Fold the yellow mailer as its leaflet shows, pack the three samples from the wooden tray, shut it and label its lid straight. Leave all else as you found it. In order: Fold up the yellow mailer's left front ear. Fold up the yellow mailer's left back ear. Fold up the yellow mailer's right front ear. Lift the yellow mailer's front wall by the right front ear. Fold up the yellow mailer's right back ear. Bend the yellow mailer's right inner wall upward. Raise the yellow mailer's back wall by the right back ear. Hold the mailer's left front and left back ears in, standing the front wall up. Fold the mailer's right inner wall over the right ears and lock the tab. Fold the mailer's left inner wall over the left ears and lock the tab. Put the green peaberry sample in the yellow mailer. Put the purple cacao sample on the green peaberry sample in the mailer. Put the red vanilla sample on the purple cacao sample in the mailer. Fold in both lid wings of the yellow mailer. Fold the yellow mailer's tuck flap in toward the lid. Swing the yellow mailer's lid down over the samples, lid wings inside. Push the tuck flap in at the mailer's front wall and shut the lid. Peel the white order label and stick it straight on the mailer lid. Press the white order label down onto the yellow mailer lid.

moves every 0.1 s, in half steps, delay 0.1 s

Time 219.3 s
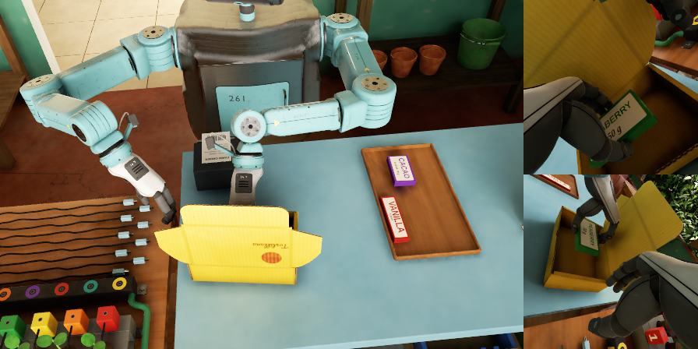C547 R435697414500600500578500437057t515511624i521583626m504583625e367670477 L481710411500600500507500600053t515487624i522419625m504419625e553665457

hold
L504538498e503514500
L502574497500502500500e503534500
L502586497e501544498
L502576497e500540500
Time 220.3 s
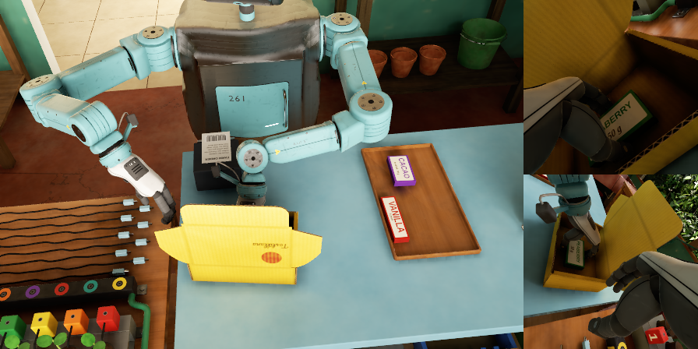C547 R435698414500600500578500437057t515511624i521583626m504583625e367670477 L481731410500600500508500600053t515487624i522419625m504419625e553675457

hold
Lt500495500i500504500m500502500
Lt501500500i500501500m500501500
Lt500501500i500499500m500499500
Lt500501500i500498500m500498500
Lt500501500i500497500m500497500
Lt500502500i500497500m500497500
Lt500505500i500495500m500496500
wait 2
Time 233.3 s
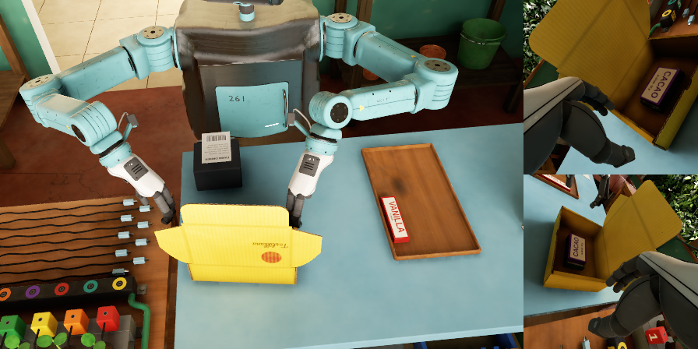C547 R435698414500600500578500437057t515511624i521583626m504583625e367670477 L520702417500600500553500585062t515491624i521414625m504413625e598666477

L625504528501566498500t500501500i500501500m500502500
L622508528502568501500
L622510528502568501500t500501500i500501500m500502500
L622510528501568498500e521508532
L612524526501562498500t500497500e512506518
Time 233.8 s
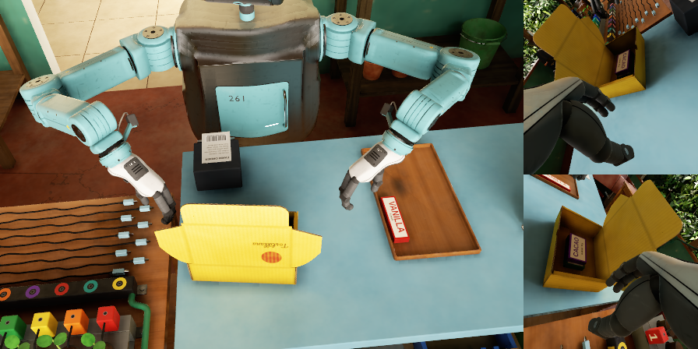C547 R435698414500600500578500437057t515511624i521583626m504583625e367670477 L553703425500600499592500540060t515491624i521416625m504415626e610671493

L593550522502552501500t500499500e506514512
L563554515503536500500
L531532508501518498500
hold
hold
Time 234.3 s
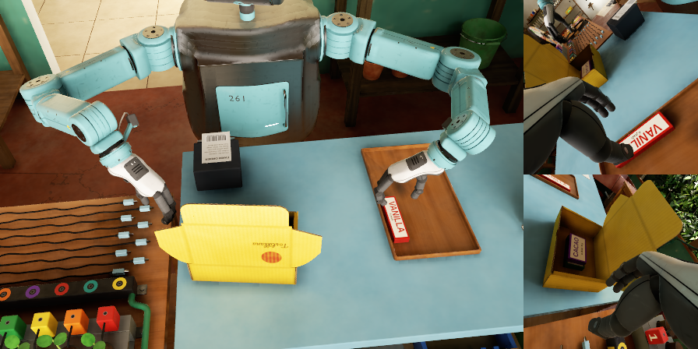C547 R435698414500600500578500437057t515511624i521583626m504583625e367670477 L570712429500600500600500507058t515489624i521416625m504416626e611674495

hold
L501528498t500499500i500502500m500502500
L501554498t500496500i500503500
L502566501t500498500i500502500m500502500
L502560501t500497500i500502500
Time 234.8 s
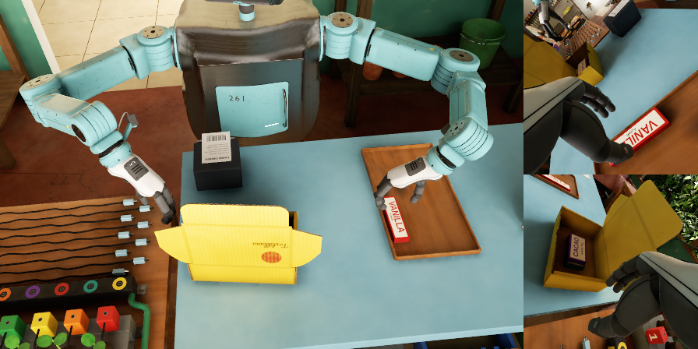C547 R435698414500600500578500437057t515511624i521583626m504583625e367670477 L570719429500600500600500507055t515488624i521418625m504417626e611677495

L502546501t500494500i500504500m500503500
L501534498t500501500i500501500m500501500
L506518499t500497500i500503500m500502500
L512508501t500499500m500503500
L515500503t500498500m500501500
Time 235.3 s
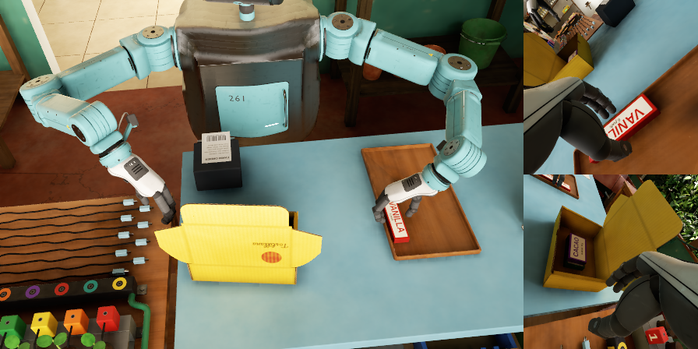C547 R435698414500600500578500437057t515511624i521583626m504583625e367670477 L571728429500600500600500507048t515484624i521421625m504420626e611680496

L516502502t500494499i500504499m500503499
L514506500
L512510501
L509510501t500503501i500498501m500503500
Lm500504500
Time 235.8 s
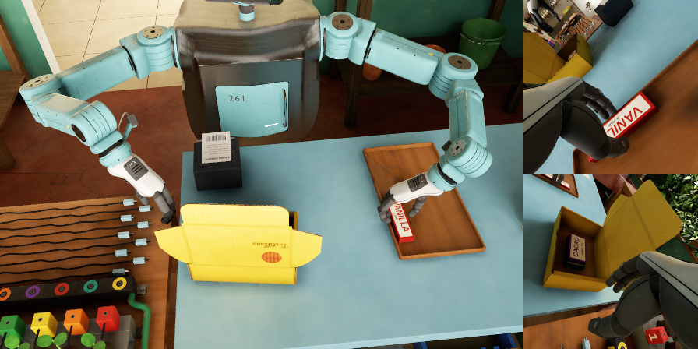C547 R435698415500600500578500437057t515511624i521583626m504583625e367670477 L574728429499600500600501507041t516479624i521424625m504420625e611680496

Lt500497501i500504501m500501500
L504508501t500495500m500501500
Lt500495500i500505500
Lt500497500i500506500
Li500507500
